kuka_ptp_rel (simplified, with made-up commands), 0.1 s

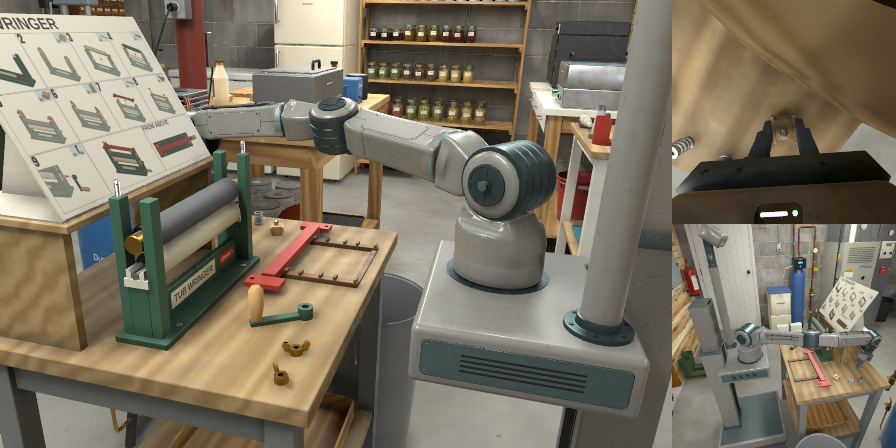R joints -146 -83 -109 39 -64 88 -124, 728 -173 21, -8 11 -99, 81 59 0, 31. Torso joints 465. Base. Camera 92 895 461, 25 -91 -34, -96 -27 2

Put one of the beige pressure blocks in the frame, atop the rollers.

PTP_REL {A1 0.51, A2 1.16, A3 0.29, A4 0.80, A5 0.61, A6 0.43, A7 3.29}
GRIP(26.5)
